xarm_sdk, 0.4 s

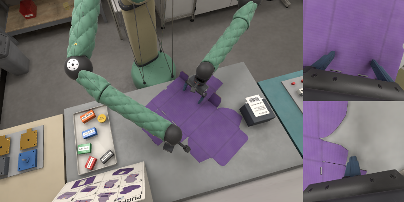R 898 -400 873, 0 0 -100, 58 -82 0, 0. L 730 -128 867, 5 -27 -96, -99 -17 0, 110. Base. Camera 1020 -513 1802, -38 16 -91, 53 84 -8
right.set_servo_cartesian([897.5, -400.2, 872.9, 179.8, -0.2, 35.2])
right.set_gripper_position(0)
left.set_servo_cartesian([730.1, -128.2, 866.8, -180.0, -15.6, -80.1])
left.set_gripper_position(849)
base.move(0.0, 0.0, 0.0)

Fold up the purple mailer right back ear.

right.set_servo_cartesian([898.3, -398.6, 865.0, 179.8, -0.2, 35.2])
left.set_servo_cartesian([730.7, -128.1, 854.5, -179.8, -15.5, -79.9])
left.set_gripper_position(850)
